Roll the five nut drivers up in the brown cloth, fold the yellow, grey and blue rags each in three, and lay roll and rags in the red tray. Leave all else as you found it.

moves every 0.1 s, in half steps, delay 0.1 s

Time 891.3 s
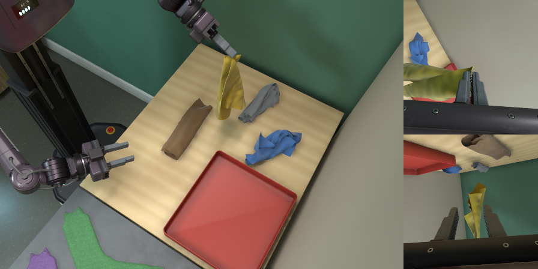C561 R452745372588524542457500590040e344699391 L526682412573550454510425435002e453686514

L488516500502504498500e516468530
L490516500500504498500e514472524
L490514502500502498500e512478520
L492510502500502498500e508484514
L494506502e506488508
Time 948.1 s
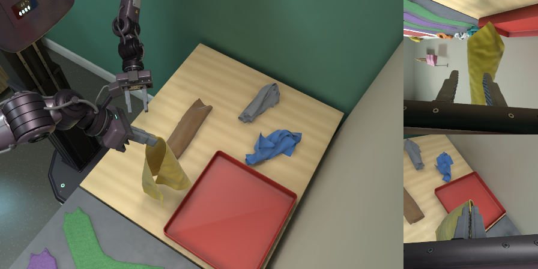C561 R476688351574567504537463415002e359664319 L456738402516524404599500516039e456674527

hold
hold
hold
hold
hold
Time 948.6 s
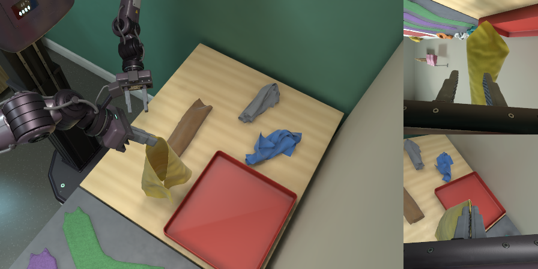C561 R476688351574567504537463415002e359664319 L456738402516524404599500516039e456674527

hold
hold
hold
hold
hold
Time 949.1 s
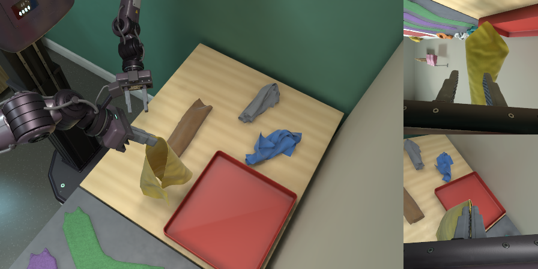C561 R476688351574567504537463415002e359664319 L456738402516524404599500516039e456674527

hold
hold
hold
hold
hold
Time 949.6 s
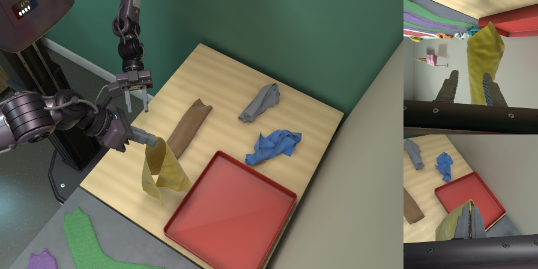C561 R476688351574567504537463415002e359664319 L456738402516524404599500516039e456674527

hold
hold
hold
hold
hold
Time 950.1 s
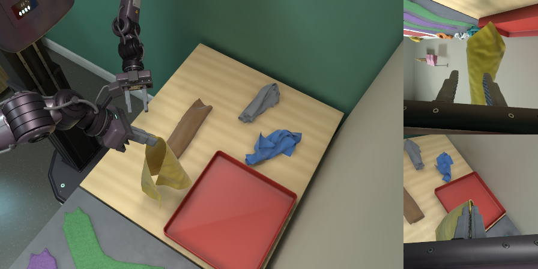C561 R476688351574567504537463415002e359664319 L456738402516524404599500516039e456674527

hold
hold
hold
hold
hold
